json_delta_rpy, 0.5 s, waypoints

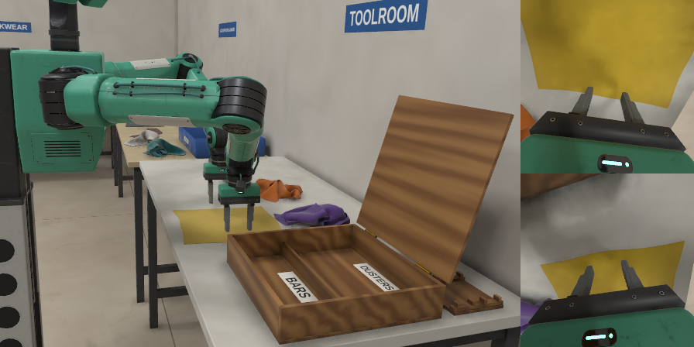R 501 -140 889, 1 0 -100, -100 2 -1, 53. L 502 115 891, 0 -1 -100, -100 3 0, 53. Base. Camera 175 -1433 1378, 28 93 -24, 96 -28 4

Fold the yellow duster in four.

{"right": {"position": {"x": 0.4, "y": -0.2, "z": -19.9}}, "left": {"position": {"x": -0.2, "y": -0.1, "z": -20.1}}, "base": {"forward": 0.1, "left": -0.1, "turn_left": 0.0}}
